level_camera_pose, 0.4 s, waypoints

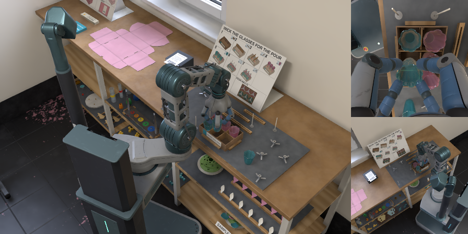R 139 1262 1247, 0 100 0, 100 0 -8, 43, tips 0 -30 157, 31 0 157, 0 31 157, -31 0 157. Base. Camera 1385, -3 70 71, 100 4 0
R535816562500600500600500492043t500500500i500500500m500500500r500500500 B500500500

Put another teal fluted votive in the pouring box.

R535824562500600500600500493028t500508497i489500496m500487496r512500496
